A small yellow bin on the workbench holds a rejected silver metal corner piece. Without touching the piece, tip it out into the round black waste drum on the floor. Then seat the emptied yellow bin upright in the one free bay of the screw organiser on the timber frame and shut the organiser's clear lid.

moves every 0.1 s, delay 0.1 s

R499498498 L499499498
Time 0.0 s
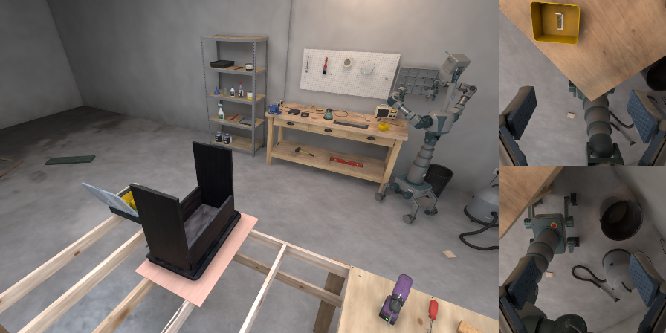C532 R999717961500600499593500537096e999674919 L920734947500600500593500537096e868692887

B498501503
B494505511
B488510523
B482515534
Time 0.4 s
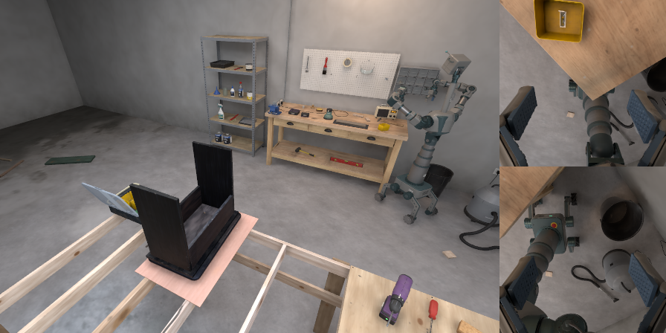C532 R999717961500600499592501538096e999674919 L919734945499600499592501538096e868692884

B476519544
R496497495 L496498495 B471523553
B466525561
B462527567
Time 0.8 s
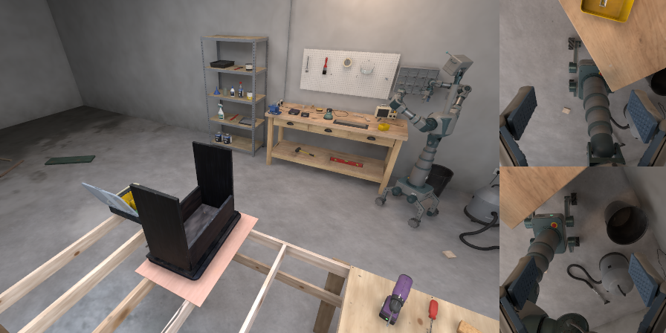C532 R994717949500600499586500552096e999673919 L901734919500600499585501552096e860693855

B460528572
B458530576
B457530578
B457530577
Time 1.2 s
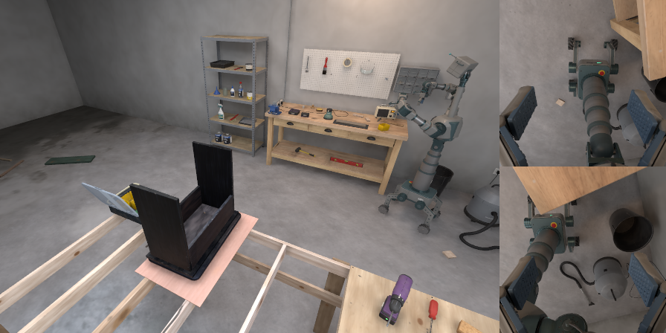C532 R971717931501600499574500567096e999674915 L886734883500600499574500567096e859692808

B458530575
B461529571
B464526565
B468524559
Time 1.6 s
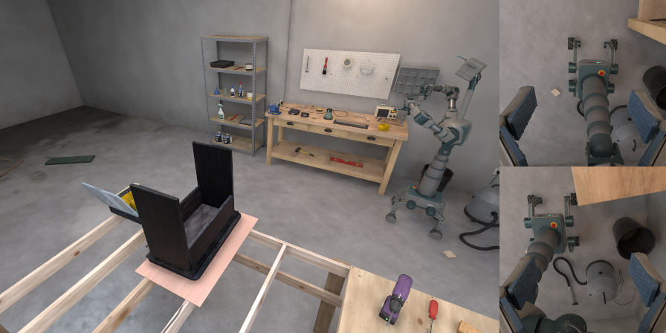C532 R947716900501600499554500584096e999674906 L877734832500600500554500584096e868692759

B473521551
B478517541
R502500503 B483512530
B489508520
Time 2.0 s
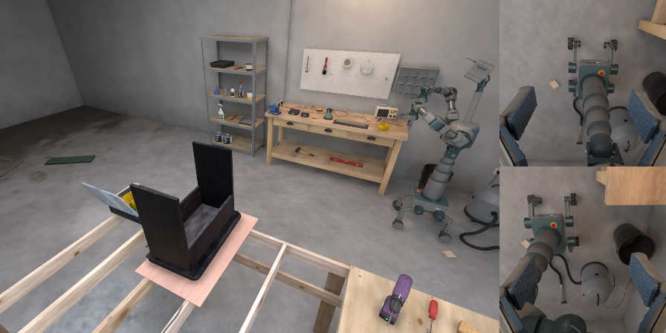C532 R937716880501600500542500591096e999674898 L878734803500600500542500591096e881692727

hold
hold
hold
hold
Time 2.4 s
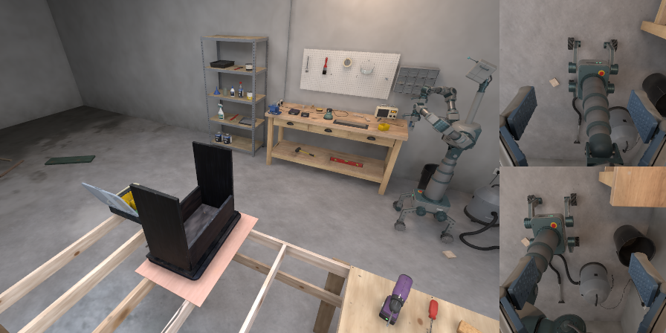C532 R936717878501600499540500592096e999674896 L879734799500600499540500592096e884692721

hold
hold
hold
hold
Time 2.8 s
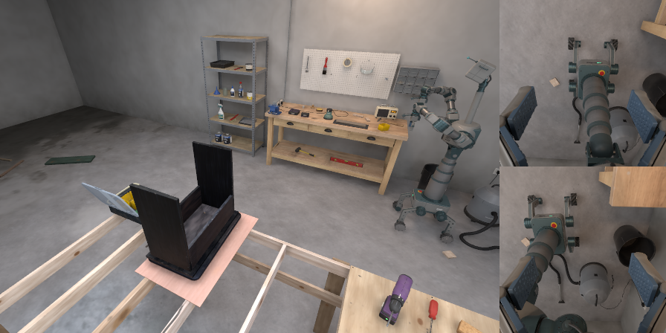C532 R937717878501600499540500592096e999674896 L879734799500600499540501592096e884692721

hold
hold
R498506508500504500460
R495515520500508500460
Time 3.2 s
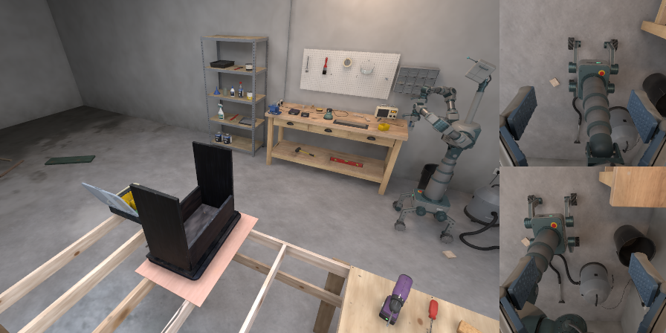C532 R936717878501600499540500592096e999674896 L879734799500600499540501592096e884692720

R491522530500512500460
R489527537501515500460
R489530540501517501475
R489530540501517501500
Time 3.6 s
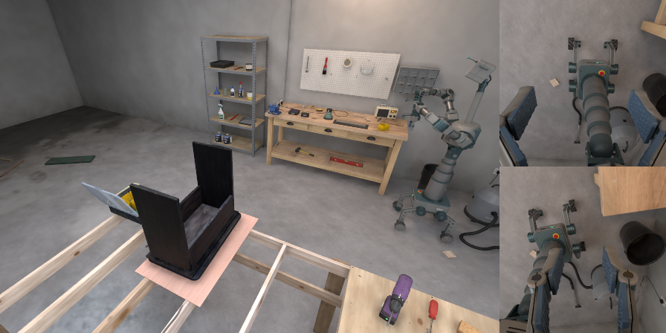C532 R932728893501600499557500582040e999678900 L879734799500600499540501592096e884692720

R489530540501516501500
R489530540501516501500
R489530540501517500500
R489530540501517500500
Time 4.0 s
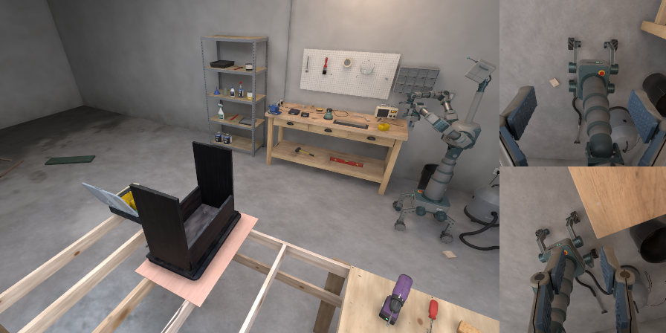C532 R927742911501600499576500565040e999684904 L879734800500600499540501592096e884692721

R488530540501517501500
R488529540501516501500
R488528541501515501500
R488528542501514501500
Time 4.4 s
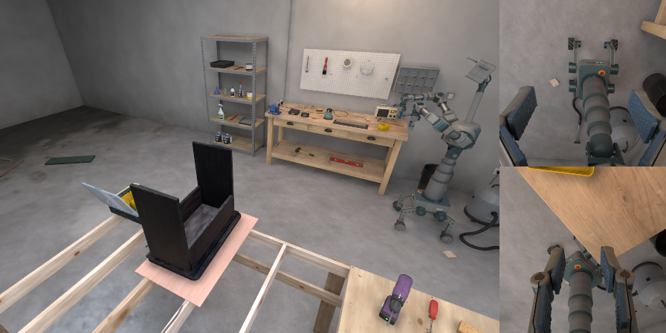C532 R922756929501600499590500544040e999689908 L879734799500600499540501592096e884692720

R487524542501509501500
R487519540502504501500
R490513532
R493508522
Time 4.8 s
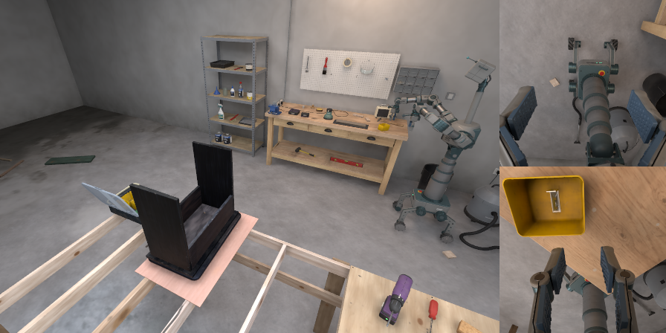C532 R916767948501600499594500533040e987696910 L879734800500600499540501592096e884692720

R497503510501500501500
R499499501
hold
R500497498
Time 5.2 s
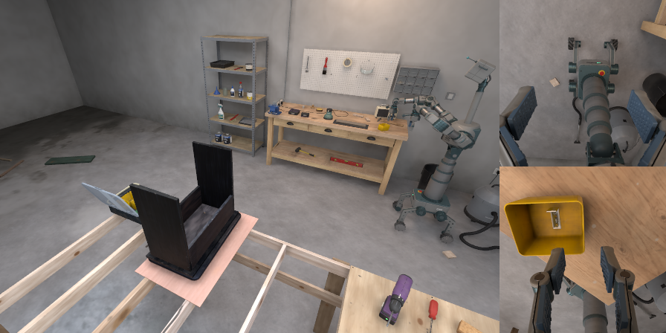C532 R915769952500600500594500533040e983700911 L879734799500600499540501592096e884692720

R500499499500500500490
R500507502
R499516505
R499524506
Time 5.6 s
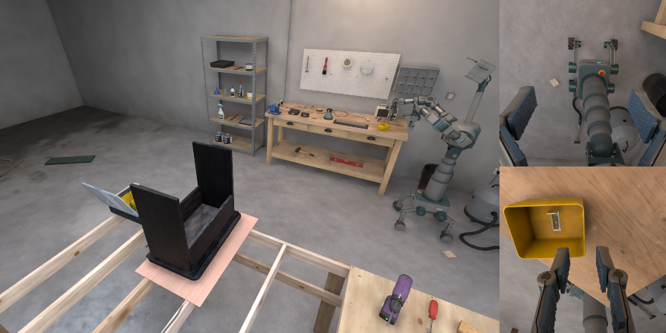C532 R915772953500600500594500533030e982701911 L879734799500600499540501592096e884692720

R499527505
R500523502
R501516500
R501507498
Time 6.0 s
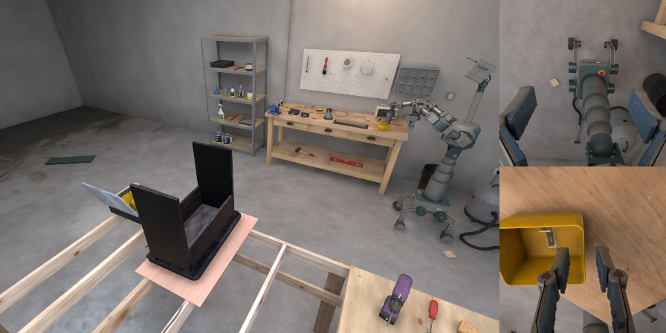C532 R914783956500600500594500533030e979706912 L879734800500600499540501592096e884692720

hold
R501498498
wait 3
R501497498
R502496497
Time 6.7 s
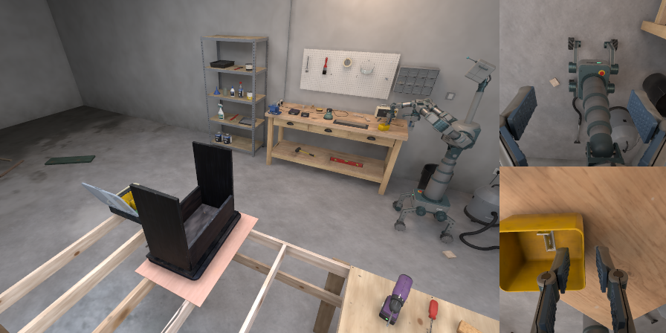C532 R914785956500600500594500533030e979707912 L879734799500600499540501592096e884692720

R502496497
hold
hold
R500498498501500500470
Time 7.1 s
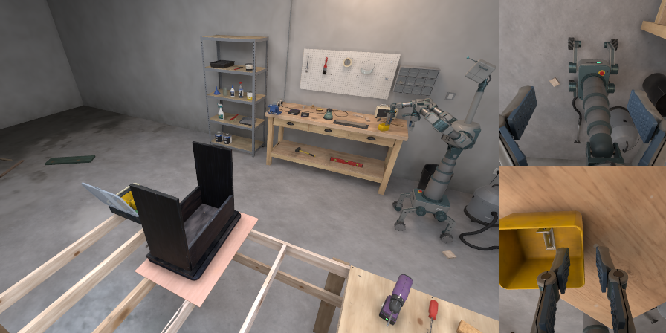C532 R914784955500600500594500533030e979707912 L879734799500600499540501592096e884692720

hold
hold
hold
hold
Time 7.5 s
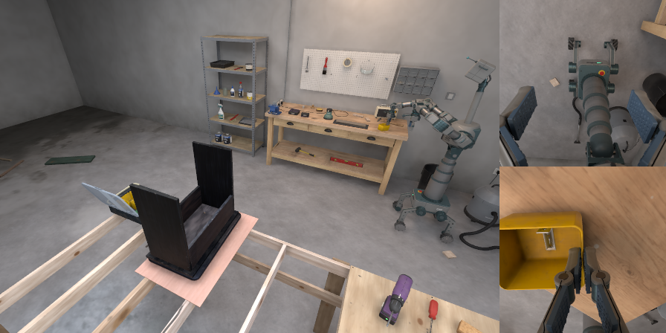C532 R914784955500600501594500533002e979707912 L879734799500600499540501592096e884692720

hold
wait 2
R502486498
R503474498499501500500
R508467497499504500500
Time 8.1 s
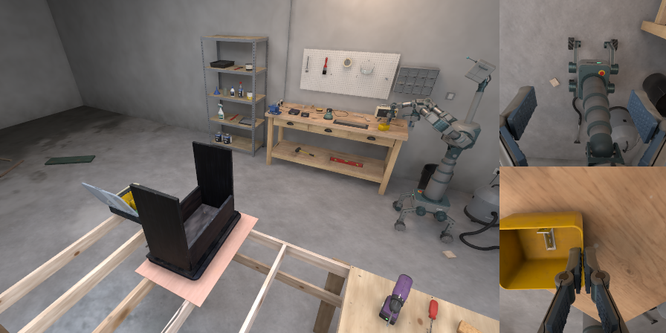C532 R914784955500600500594500533002e980706912 L879734799500600499540501592096e884692720

R515465496500509500500
R527467496500516500500
R537469495500522500500
R541470494499525500500
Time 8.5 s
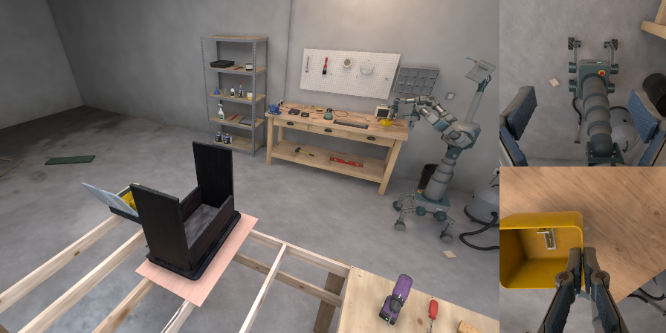C532 R921769954500600500598500519001e988699911 L879734799500600499540501592096e884692720

R543471494499526500500
R543471494499527499500
R543470494499527499500
R543470494500527499500
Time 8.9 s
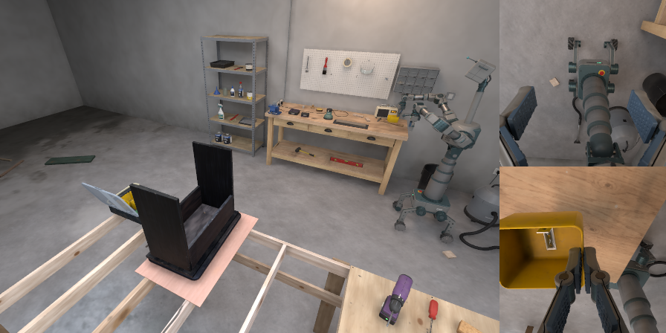C532 R938757953499600500598501481001e999693910 L879734799500600499540501592096e884692720

R543470494500526499500
R542471493499525499500
R539473494499524499500
R530479495500519499500
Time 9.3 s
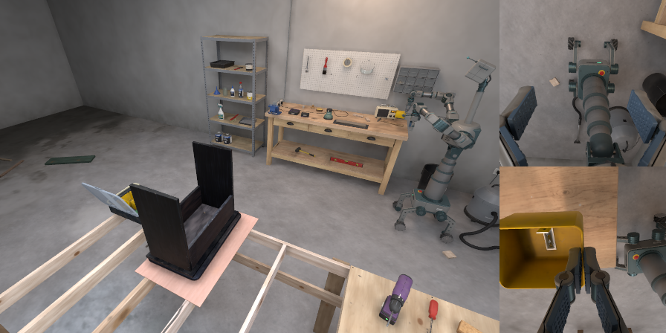C532 R956744951499600500583501445001e999690906 L879734799500600499540501592096e884692720

R521484496500513499500
R512491498500507499500
R504496499
hold
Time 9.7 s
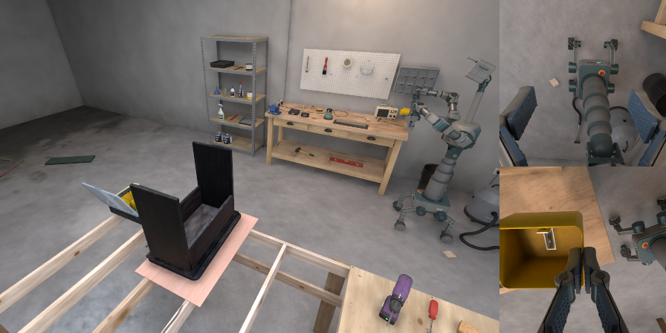C532 R966738950500600500570500429001e999688902 L879734799500600499540501592096e884692720

R500498498500500500500
R503499498
R512504496498499498500
R523511494496497496500
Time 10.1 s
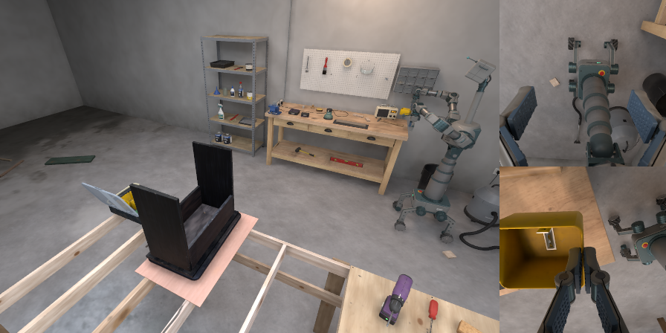C532 R966738950500600500570500428001e999688902 L879734799500600499540501592096e884692720

R534519493494496494500
R542523492493496493500
R545526491493495492500
R546526491493495491500
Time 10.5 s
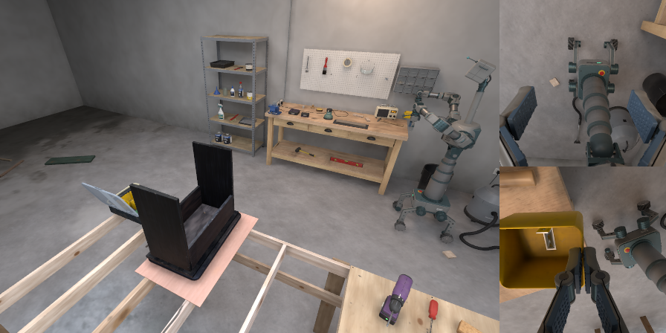C532 R980746947508599492573489433001e999693902 L879734799500600499540501592096e884692720

R547526491492495490500e510501495
R546525491492495490500
R546525491493495490500
R547525491494495490500
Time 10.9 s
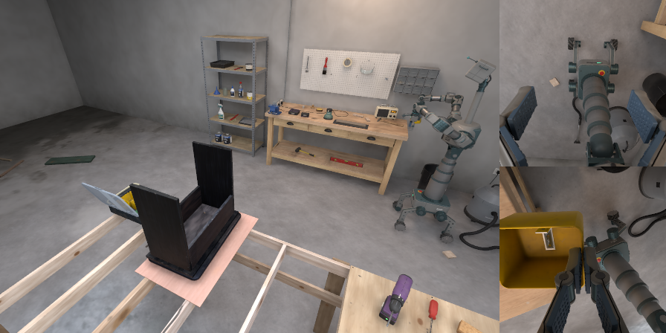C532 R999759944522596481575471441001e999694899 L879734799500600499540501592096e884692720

R547525491494495490500
R547525491493495490500
R547525492494495490500
R546525492494494490500
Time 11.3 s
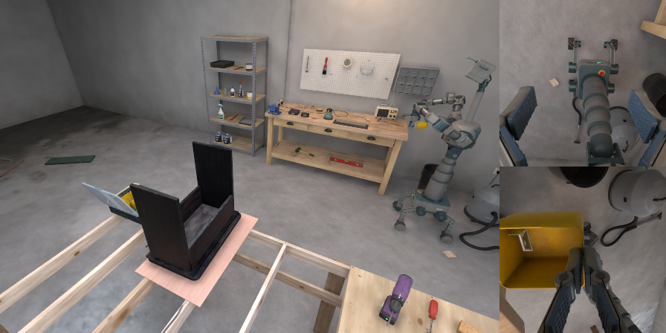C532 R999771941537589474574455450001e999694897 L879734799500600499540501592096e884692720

R546525492494494489500
R546525492495495489500
R546526492495495490500
R546526492495495490500
